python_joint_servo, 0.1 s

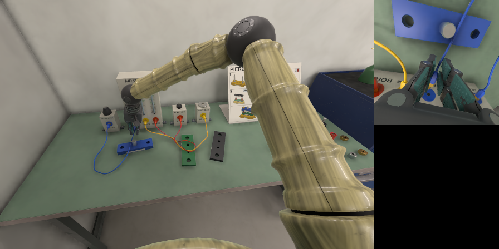R joints 117 4 51 88 -62 -46 68, 787 180 67, 16 17 -97, -3 98 17, 14. Torso joints 666. Base. Camera 134 -12 622, 76 -10 -64, -14 -99 0
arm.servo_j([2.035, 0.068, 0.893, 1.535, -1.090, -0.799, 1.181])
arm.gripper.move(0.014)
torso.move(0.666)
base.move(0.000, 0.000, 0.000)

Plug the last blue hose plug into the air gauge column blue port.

arm.servo_j([2.001, 0.075, 0.930, 1.474, -1.035, -0.869, 1.088])
arm.gripper.move(0.000)
